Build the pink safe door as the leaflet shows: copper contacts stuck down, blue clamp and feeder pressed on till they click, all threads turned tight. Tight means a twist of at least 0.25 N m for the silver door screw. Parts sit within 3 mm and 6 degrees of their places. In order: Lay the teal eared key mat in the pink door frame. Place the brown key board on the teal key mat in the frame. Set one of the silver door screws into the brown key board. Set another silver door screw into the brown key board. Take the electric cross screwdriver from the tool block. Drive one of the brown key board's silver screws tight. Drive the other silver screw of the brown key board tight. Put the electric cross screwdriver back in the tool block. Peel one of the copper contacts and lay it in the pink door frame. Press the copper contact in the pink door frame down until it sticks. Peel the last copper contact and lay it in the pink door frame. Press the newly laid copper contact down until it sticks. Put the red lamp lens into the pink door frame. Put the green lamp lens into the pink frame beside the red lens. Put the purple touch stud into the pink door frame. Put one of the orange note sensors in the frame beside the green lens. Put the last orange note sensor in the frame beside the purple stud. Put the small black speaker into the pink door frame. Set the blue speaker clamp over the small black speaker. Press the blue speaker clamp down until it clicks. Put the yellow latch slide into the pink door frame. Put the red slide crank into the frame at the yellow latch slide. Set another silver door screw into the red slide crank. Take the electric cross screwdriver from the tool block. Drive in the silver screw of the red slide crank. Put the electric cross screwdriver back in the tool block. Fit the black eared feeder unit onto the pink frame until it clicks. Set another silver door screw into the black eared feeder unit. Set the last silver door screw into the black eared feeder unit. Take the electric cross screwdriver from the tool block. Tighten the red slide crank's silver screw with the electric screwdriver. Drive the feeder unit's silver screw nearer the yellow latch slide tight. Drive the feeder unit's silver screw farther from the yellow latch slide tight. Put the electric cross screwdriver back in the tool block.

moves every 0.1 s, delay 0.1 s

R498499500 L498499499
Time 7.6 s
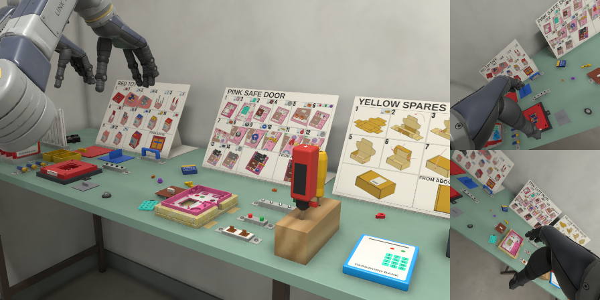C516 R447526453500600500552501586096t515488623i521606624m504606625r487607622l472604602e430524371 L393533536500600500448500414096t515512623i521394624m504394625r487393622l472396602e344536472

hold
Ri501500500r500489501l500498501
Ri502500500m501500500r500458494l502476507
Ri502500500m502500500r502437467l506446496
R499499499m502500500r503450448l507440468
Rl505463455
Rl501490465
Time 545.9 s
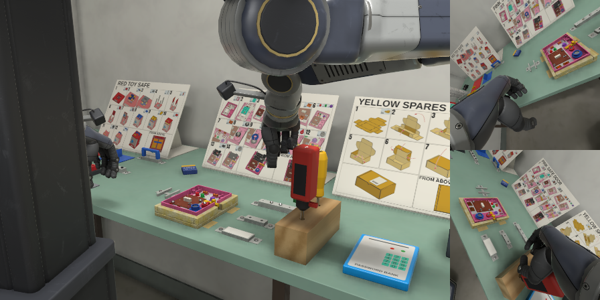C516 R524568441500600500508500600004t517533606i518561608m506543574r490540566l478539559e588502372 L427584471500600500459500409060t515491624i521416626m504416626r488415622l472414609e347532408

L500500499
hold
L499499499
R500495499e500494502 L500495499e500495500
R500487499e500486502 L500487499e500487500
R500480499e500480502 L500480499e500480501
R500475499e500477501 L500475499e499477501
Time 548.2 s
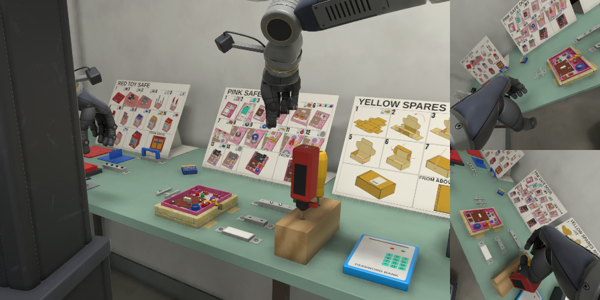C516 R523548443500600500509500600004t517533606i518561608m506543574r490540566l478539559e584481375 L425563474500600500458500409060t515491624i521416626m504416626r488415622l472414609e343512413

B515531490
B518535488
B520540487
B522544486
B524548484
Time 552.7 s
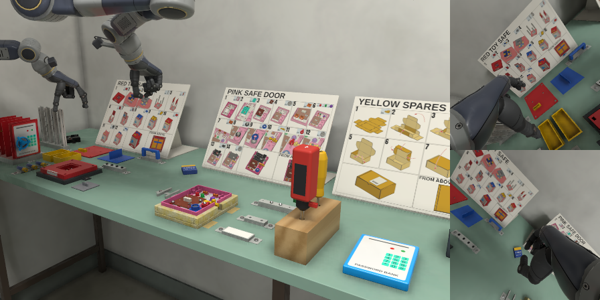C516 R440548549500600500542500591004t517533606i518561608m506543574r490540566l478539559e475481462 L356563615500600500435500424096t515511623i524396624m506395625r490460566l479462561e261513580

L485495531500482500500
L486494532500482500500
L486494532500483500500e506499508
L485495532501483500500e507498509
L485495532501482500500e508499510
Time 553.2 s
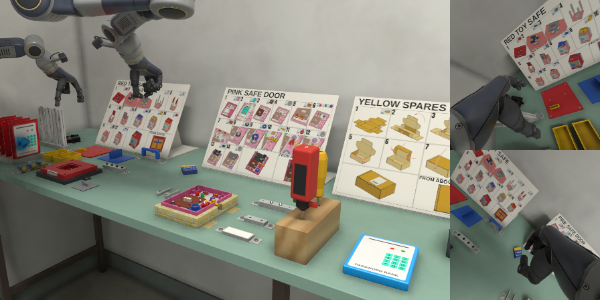C516 R440548549500600500542500591004t517533606i518561608m506543574r490540566l478539559e475481462 L349560633500600499463500407096t515511623i524395624m506395625r490460566l478461560e264513582

L485494531501482500500
L485494531500483500500
L485494532500482500500
L485494532501482501500
L486494532501483501500e513494516
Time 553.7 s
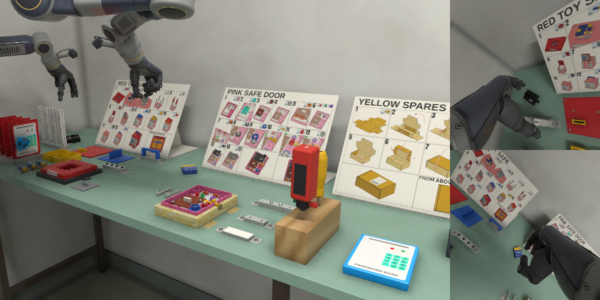C516 R439548549500600500542500591004t517533606i518561608m506543574r490540566l478539559e475481462 L340557653500600500500500400096t515511623i524395624m506395625r490460566l478461560e270513589

L485494532500483500500e513492516
L485495531500482500500e515493516
L485499531501482500500e517495515
L486504531501483500500e518496514
L488512527501485500500
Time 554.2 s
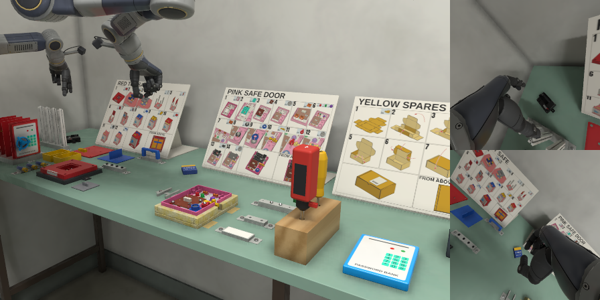C516 R439548549500600500542500591004t517533606i518561608m506543574r490540566l478539559e475481462 L333556669500600500529499404096t515511623i524395624m506395625r490460566l478461560e278510597

L490523520501488500500
L493529512501493500500
L497531505500497500500
L499531501e508510499
L500531499e507510498
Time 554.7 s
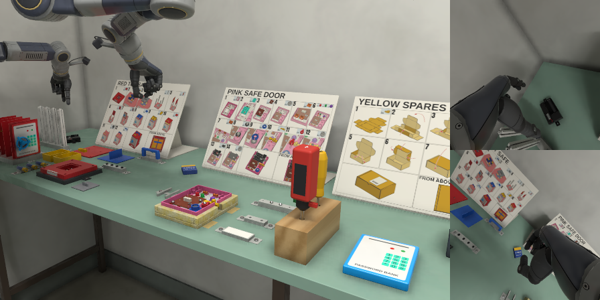C516 R439548549500600500542500591004t517533606i518561608m506543574r490540566l478539559e475481462 L329572678500600499544499410096t515511623i524395624m506395625r490460566l478461560e284515598

L499531498e507512497
L500531498501500500500e508512497
L500524499e507508499
L500514499
L499507498
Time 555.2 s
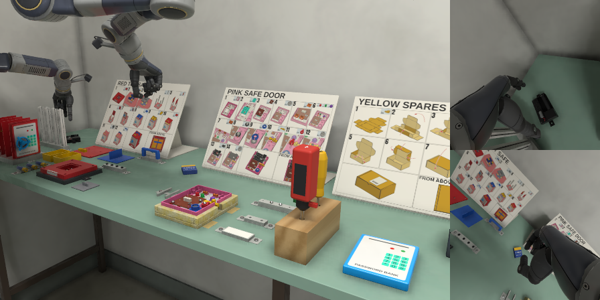C516 R439548549500600500542500591004t517533606i518561608m506543574r490540566l478539559e475481462 L329585678500600500544500410096t515511623i524395624m506395625r490460566l478461560e287520596

hold
L499499499
hold
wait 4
L500498500
hold
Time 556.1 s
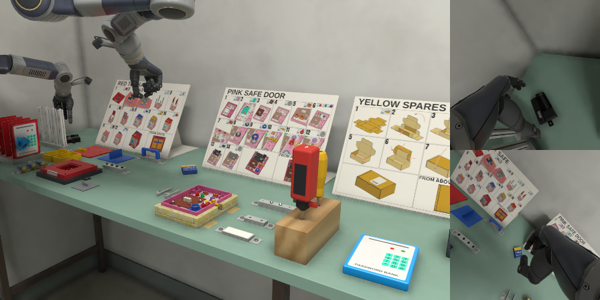C516 R439548549500600500542500591004t517533606i518561608m506543574r490540566l478539559e475481462 L329587677500600500544500410096t515511623i524395624m506395625r490460566l478461560e287520596

hold
hold
hold
hold
hold
hold
hold
hold
hold
hold
hold
hold
hold
L499499499
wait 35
L502512501
L505525504
L506533505
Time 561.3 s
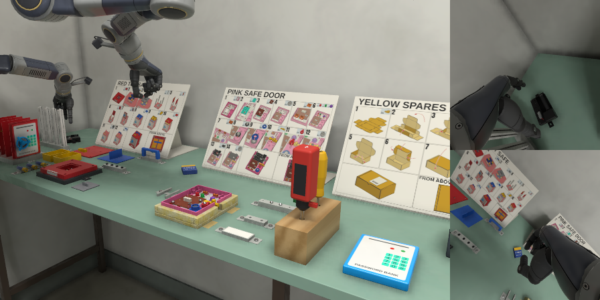C516 R439548549500600500542500591004t517533606i518561608m506543574r490540566l478539559e475481462 L330590678500600500544500410096t515511623i524395624m506395625r490460566l478461560e291522596

L505534504
L503527502
L501517500
L500509499
L500505498500501500500
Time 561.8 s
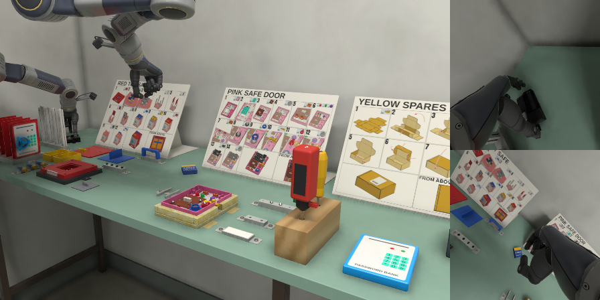C516 R440548549500600500542500591004t517533606i518561608m506543574r490540566l478539559e475481462 L332604680500600500544500410096t515511623i524395624m506395625r490460566l478461560e298525597

hold
hold
hold
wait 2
L499500500
L500502500
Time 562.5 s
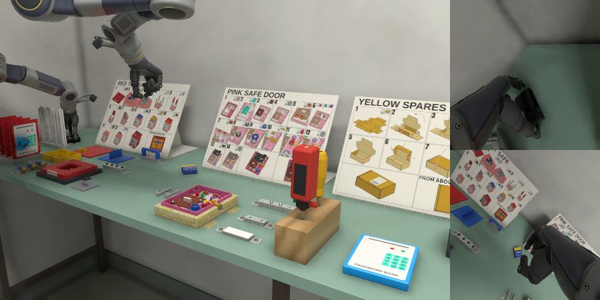C516 R439548549500600500542500591004t517533606i518561608m506543574r490540566l478539559e475481462 L332606680500600500543500410096t515511623i524395624m506395625r490460566l478461560e299525597

L500502500
L500502499
hold
hold
hold
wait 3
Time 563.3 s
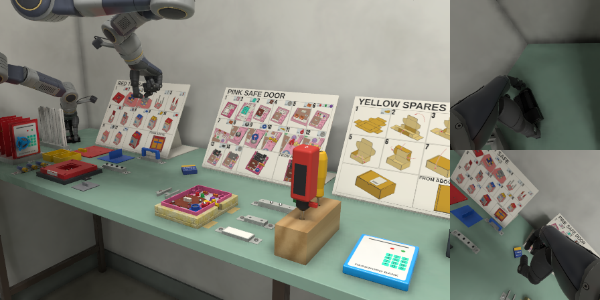C516 R439548549500600500542500591004t517533606i518561608m506543574r490540566l478539559e475481462 L332607680500600500543500410096t515511623i524395624m506395625r490460566l478461560e300526597

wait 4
Lt500497501i500502501m500502500
Lt500490501i500508501m500506500
Lt500491501
Lt500493500m500505500
Lt500494500i500504500m500505500
Lt500494500i500505500m500505500
Lt500497500m500505500
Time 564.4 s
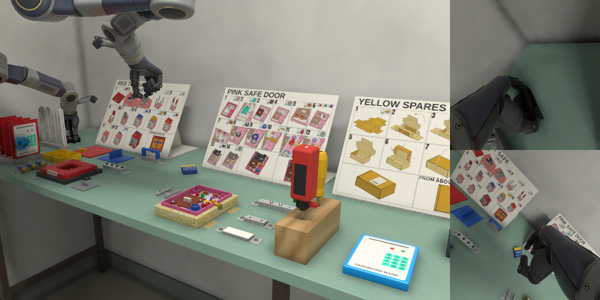C516 R439548549500600500542500591004t517533606i518561608m506543574r490540566l478539559e475481462 L332607680500600500543500410079t515499624i524405625m506404625r490460566l478461560e300526597

Lt500499500i500499500m500505500
Lt500488501i500504501r500500499
Lt501473499i499512501m500510500r500500497l501500498
Lt502461496i499519501m500517499
Lt502460494i499520500m500519498r500500497l501500497
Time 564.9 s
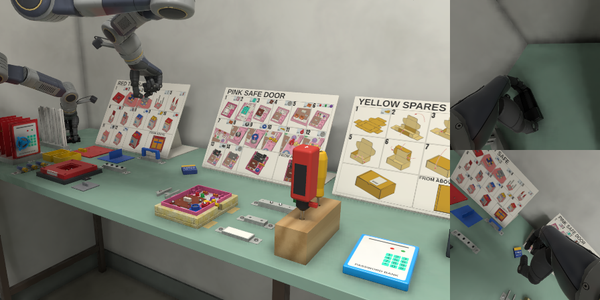C516 R439548549500600500542500591004t517533606i518561608m506543574r490540566l478539559e475481462 L332607680500600500543500410076t515497624i524405626m506405625r490460564l479461558e300526597

Li499521500r500500497
Lr500500497l500500498
Lm500520498r500500497l500500498
Lr500500497l500500498
R507494496 L499498499
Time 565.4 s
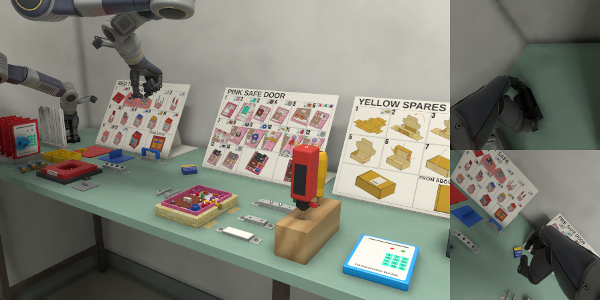C516 R439548549500600500542500591004t517533606i518561608m506543574r490540566l478539559e475481462 L332607680500600500543500410075t515496624i524406625m506406625r490460560l479461555e300526597

R518487493 L499495499r500499498l500499498e499496503
R530479489 L500491499
R538474486 L500487499
R534477487500501500500 L499480499t503461494r499499498l500499498
R521484492e490481485 L499474499
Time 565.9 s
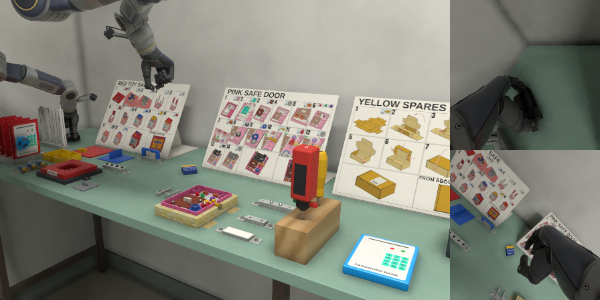C516 R453539544500600500543500590004t517533606i518561608m506543574r490540566l478539559e468468446 L332602680500600500543500410075t515496624i524406625m507406625r490459558l478460552e297524597

R510492496 L499469499
L500465500500500500500r500498499
L500459500e488485505
L500455499e488482506
L499452498e489482506
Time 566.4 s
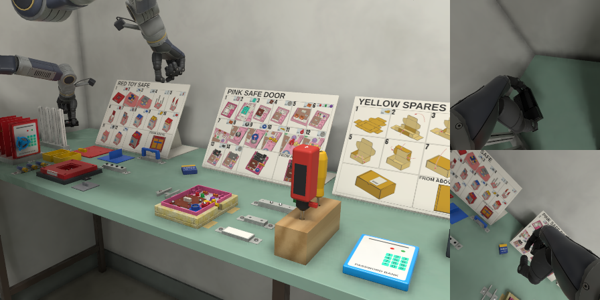C516 R458536543500600500543500590004t517533606i518561608m506543574r490540566l478539559e467466444 L332581681500600500543500410075t515496624i524406625m507406625r490457556l478459551e289517599

L500452498e491482506
L502452494500502500500e491483505
L504454488500505500500e488484502
L509465476500510500500e484490496
L514479463499514500500e481499490
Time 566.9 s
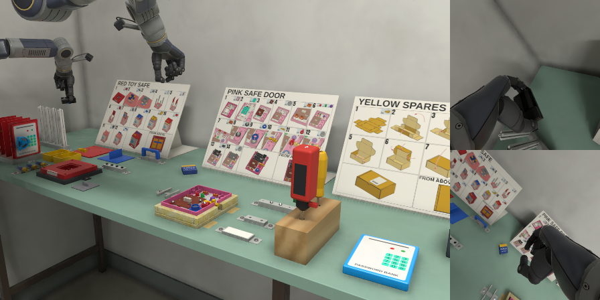C516 R457536543500600500543500590004t517533606i518561608m506543574r490540566l478539559e467466445 L333558677500600501538501408075t515496624i524406625m507406625r490457555l478459551e282509599

L517492455499517500500e481505486
L519501452500519500500e483509484
L519506452500519500500t504461494m499520498e485509484
L519507453499519500500e487509485
L519507453499519500500e488507486
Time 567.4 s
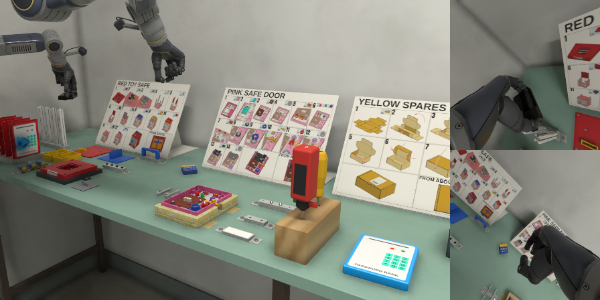C516 R457536543500600500543500590004t517533606i518561608m506543574r490540566l478539559e467466445 L344557650500600501502501400075t516497624i524406625m506406625r490457555l478459551e272513591

L519507452499519500500e490506487
L518506452499519500500e491505488
L518506453499519500500e493505490
L518507454499519499500e494504491
L518508455500519499500e495503493
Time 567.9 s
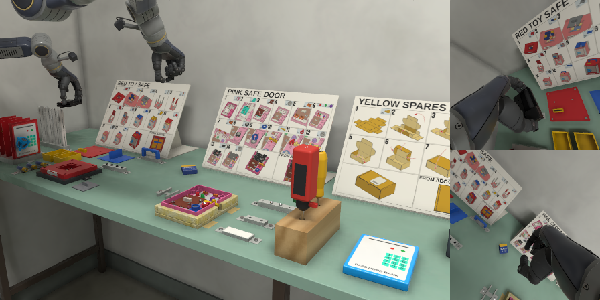C516 R457536543500600500543500590004t517533606i518561608m506543574r490540566l478539559e467466445 L353560627499600500470500405075t516497625i524406625m506406625r490457555l478459551e268516584

L514515463500519500500
L510525473499519500500
L505536485499519500500
L502544494500519500500t501461494m500519498e494497495
L499538498500515499500e497496498
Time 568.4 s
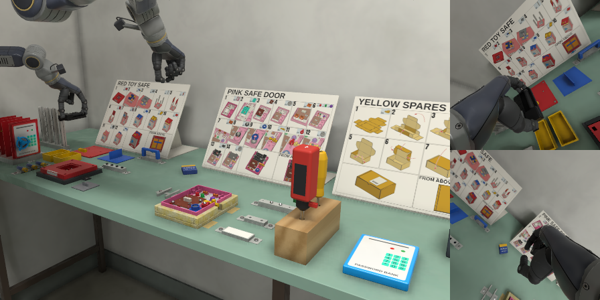C516 R458536543500600500543500590004t517533606i518561608m506543574r490540566l478539559e467466445 L359574612499600500438500421075t516497625i524406625m506406625r490457555l478459551e264517580

L498524500500509499500e499496501
L498512500500504500500e500498502
hold
hold
hold
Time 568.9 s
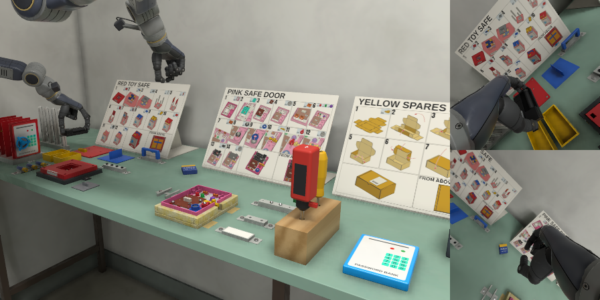C516 R457536543500600500543500590004t517533606i518561608m506543574r490540566l478539559e467466445 L359583612500600500429500430075t515497624i524406625m506406625r490457555l478459551e264516581

Re501505500
Re502514498
hold
hold
hold
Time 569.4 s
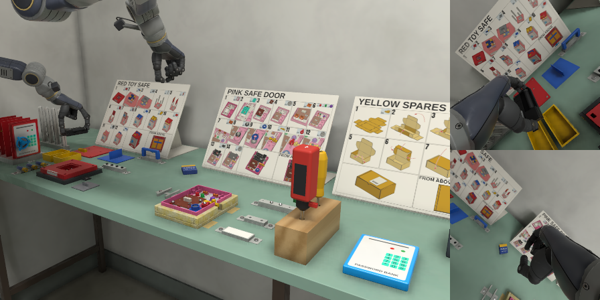C516 R458536543500600500543500590004t517533606i518561608m506543574r490540566l478539559e467469444 L359583612500600500429500430075t515497624i524406625m506406625r490457555l478459551e264516581

hold
hold
B498496501
B496489503
B493483506
B491477507
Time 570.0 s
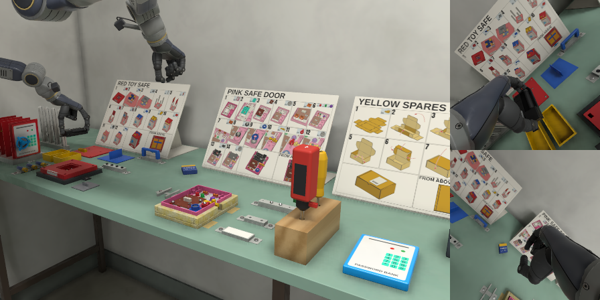C516 R459536541500600499542500591004t517533606i518561608m506543574r490540566l478539559e470469441 L360584609500600500430500429075t515497624i524406625m506406625r490457555l478459551e265516576

L502498497 B489471508
B487466510
B485461512
B483456514
B481452515
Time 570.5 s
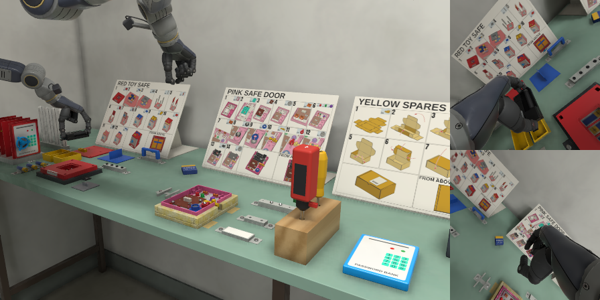C516 R469536528500600500538500592004t517533606i518561608m506543574r490540566l478539559e484469429 L367584592500600500433500426075t515497624i524406625m506406625r490457555l478459551e274516555

B480448516
B479444517
B477440518
B476438519
B476436520
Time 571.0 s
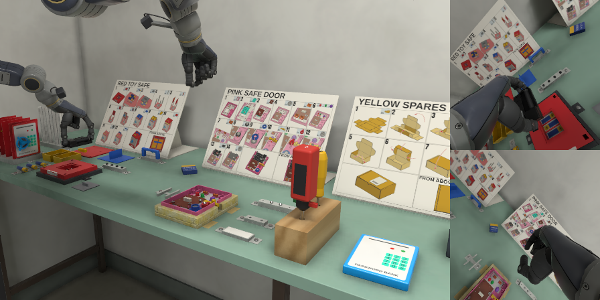C516 R485536508500600500532500595004t517533606i518561608m506543574r490540566l478539559e507469411 L379583565500600500438500422075t515497624i524406625m506406625r490457556l478459551e289516523

B475434520
B474433520
B474432521
B475432521
B475432521
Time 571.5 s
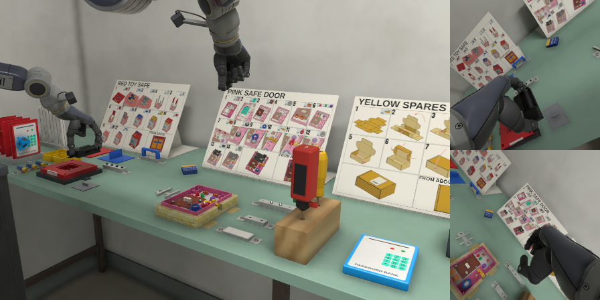C516 R508536484500600500524500597004t517533606i518561608m506543574r490540566l478539559e535469392 L398583532500600500445500417075t515497624i524406625m506406625r490457555l478459551e309516486

B475434520
B475435520
B476437519
B477440518
B478444517
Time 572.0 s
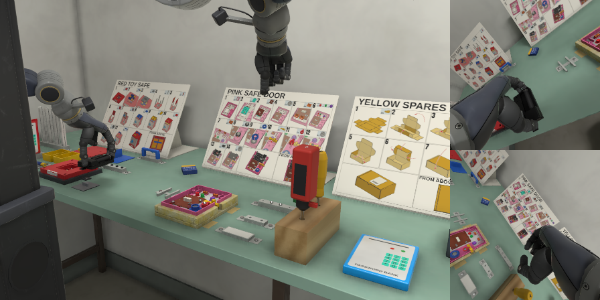C516 R528536467500600500517500598004t517533606i518561608m506543574r490540566l478539559e564469375 L415583508500600500450500413075t515497624i524406625m506406625r490457555l478459551e331516453

B479447517
B481450516
B483454514
B484460512
B486465510
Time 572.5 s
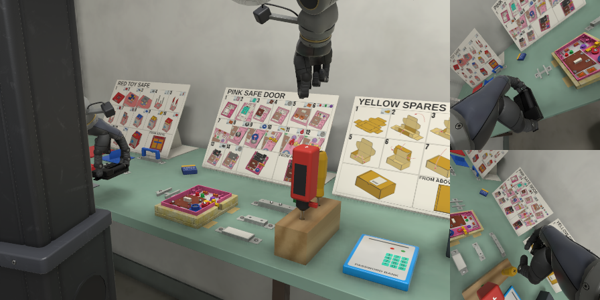C516 R545536454500600500512500599004t517533606i518561608m506543574r490540566l478539559e586469364 L430583489499600500455500411075t515497624i524406625m506406625r490457555l478459551e349516429

B488470509
B491476508
B493482506
B495487504
B497493502
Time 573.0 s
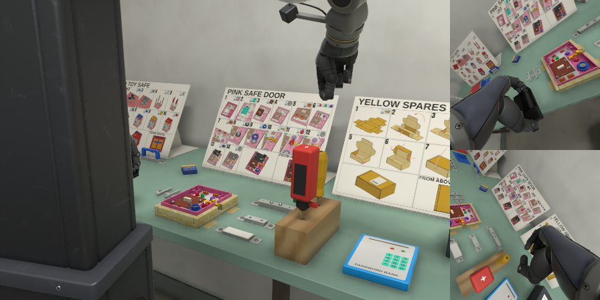C516 R553536449500600500509500600004t517533606i518561608m506543574r490540566l478539559e596469360 L437583480499600500458500409075t515497624i524406625m506406625r490457555l478459551e358516418

hold
hold
hold
hold
Lt501462494
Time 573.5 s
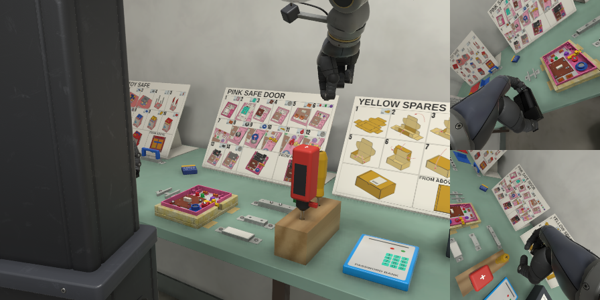C516 R553536449500600500509500600004t517533606i518561608m506543574r490540566l478539559e597469359 L437583480500600500458500409075t515497624i524406625m506406625r490457555l478459551e359516417

hold
hold
hold
hold
hold
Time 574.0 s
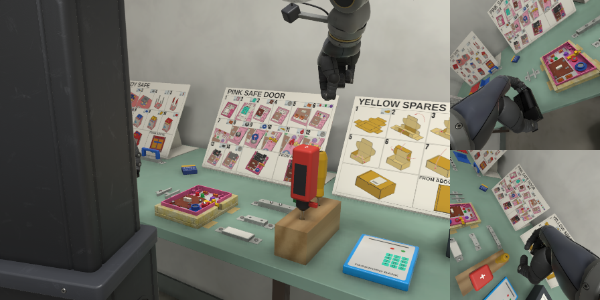C516 R553536449500600500509500600004t517533606i518561608m506543574r490540566l478539559e597469359 L437583480500600500458500409075t514497624i524406625m506406625r490457555l478459551e359516417

L501500499500499500500
L505500501500496500500
L509500502500493500500
L514501503500490500500
L517501505500487500500
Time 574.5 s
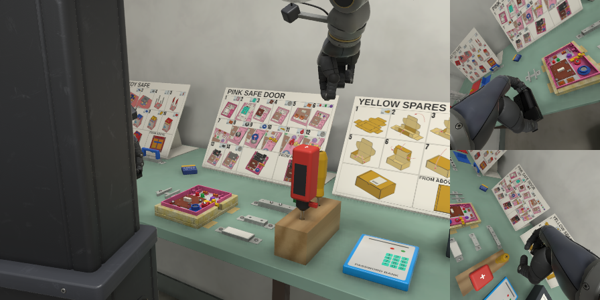C516 R553536449500600500509500600004t517533606i518561608m506543574r490540566l478539559e597469359 L442584481500600499469499405075t514497624i524406625m506406625r490457555l478459551e363522418

L519501506501486500500
L520502506501485500500
L520502506500485500500
L519502505500485500500
L519501505500485500500t503461494
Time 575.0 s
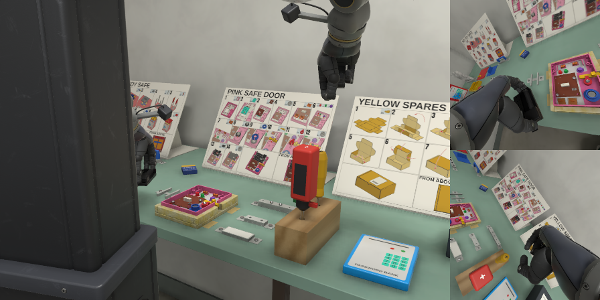C516 R553536449500600500509500600004t517533606i518561608m506543574r490540566l478539559e597469359 L452585485500600499497499400075t514497624i524406625m506406625r490457555l478459551e379537422

L519501506501485500500
L519502506501485501500e532512515
L519502505500485500500e532508517
L520502506500485500500e531505517
L519502506501485500500e531502518
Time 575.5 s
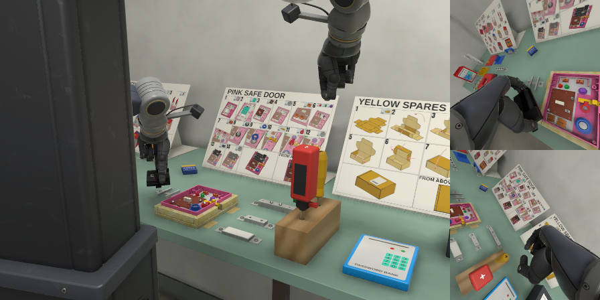C516 R553536449500600500509500600004t517533606i518561608m506543574r490540566l478539559e597469359 L462586488500600499523500403075t514497624i524406625m506406625r490457555l478459551e397543429

L519502505501485500500
L519501506500485500500t504461494
L519501506500486500500
L519502506501486500500
L519502506501485499500
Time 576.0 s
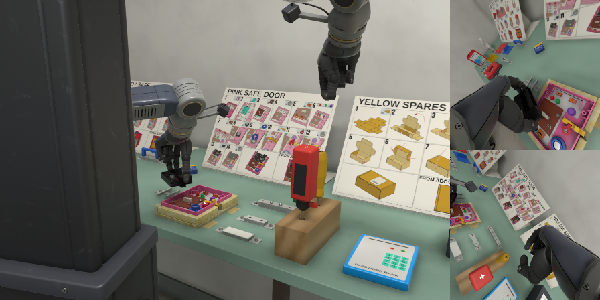C516 R553536449500600500509500600004t517533606i518561608m506543574r490540566l478539559e597469359 L474588492500600500552500415075t515497624i524406625m506406625r490457555l478459551e413542439

L519501506500485499500
L519501506500485500500
L519501506500485500500
L519501506500485500500
L518502505500486500500
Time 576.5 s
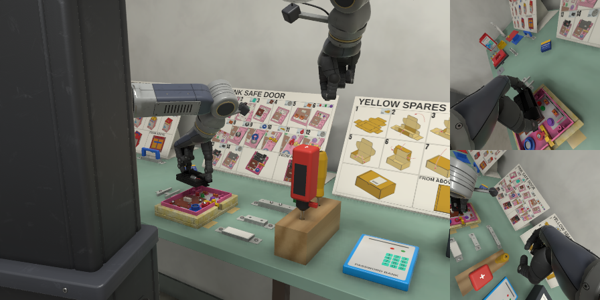C516 R553536449500600500509500600004t517533606i518561608m506543574r490540566l478539559e597469359 L485589495500600500574500433075t516497624i524406625m506406625r490457555l478459551e432536445

L516505505500487499500
L513508504500489499500
L507509502
L501508500501499500500
L498505499
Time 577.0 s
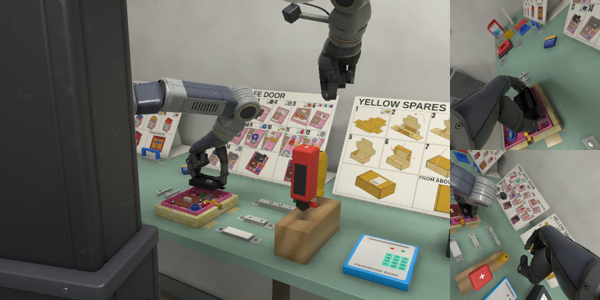C516 R553536448500600500509500600004t517533606i518561608m506543574r490540566l478539559e597469359 L490594497500600500582500443075t516497624i524406625m506406625r490457555l478459551e443532446

L498502499
hold
L499500499
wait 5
L498499499
hold
hold
hold
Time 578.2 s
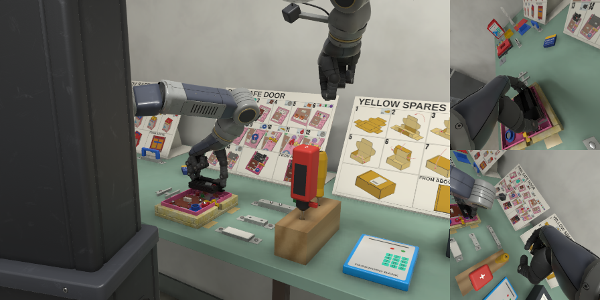C516 R553536448500600500509500600004t517533606i518561608m506543574r490540566l478539559e597469359 L490594497500600500582500443075t516497624i524406625m506406625r490457555l478459551e443532446

L498503500497500497500
L498506500494501495500
L498504500496501496500
hold
hold
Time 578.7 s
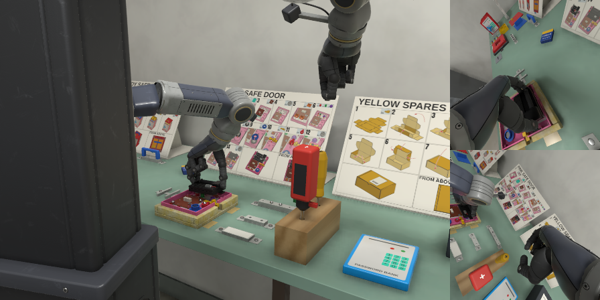C516 R553536449500600500509500600004t517533606i518561608m506543574r490540566l478539559e597469359 L490596497505600495581493442075t516497624i524406625m506406625r490457555l478459551e441533446

hold
L500500499500501500500
L500501499501502500500
L500501500
L499501500500501501500
L499501500
